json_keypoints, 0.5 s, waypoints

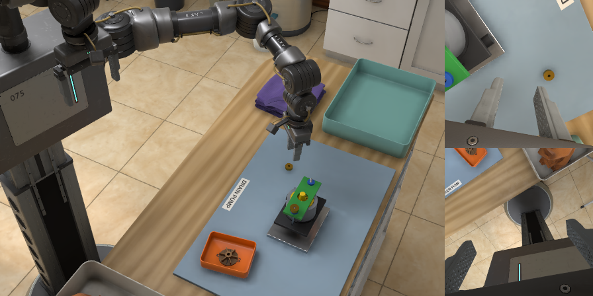R 315 37 1473, 0 0 -100, 0 -100 0, 110. L 475 557 1020, 0 0 -100, -88 47 0, 38. Base. Camera 1213 -418 2281, -51 47 -72, 69 73 -1
{"right": {"points": [314.8, 37.3, 1593.1, 314.7, 102.4, 1473.1, 314.7, -27.6, 1473.1]}, "left": {"points": [475.1, 557.9, 1140.0, 449.8, 571.2, 1019.9, 501.1, 543.7, 1020.1]}, "base": [0.0, 0.0, 0.000]}

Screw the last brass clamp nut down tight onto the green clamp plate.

{"right": {"points": [314.4, 37.6, 1593.2, 314.2, 102.5, 1473.2, 314.2, -27.5, 1473.2]}, "left": {"points": [426.6, 608.8, 1118.6, 401.9, 593.9, 998.6, 451.7, 624.0, 998.7]}}
